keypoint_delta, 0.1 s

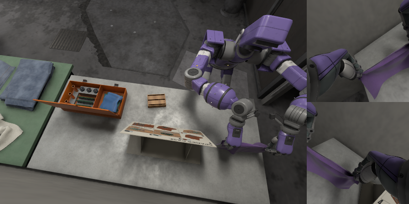R 386 816 189, 0 100 -3, -15 -3 -99, 0, tips 15 38 124, 24 47 125, 6 49 125, -10 43 56. L 583 816 160, 0 100 -3, 15 3 99, 0, tips 15 -40 125, 24 -50 125, 6 -47 125, -10 -43 56. Base. Camera 955, 1 89 46, 100 -1 0

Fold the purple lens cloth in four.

R501516512498501490498500490t505535482i493484492m498484490r500500500 L503516512498499490498498490t504464481i494516492m497517490r500501501 B500500500
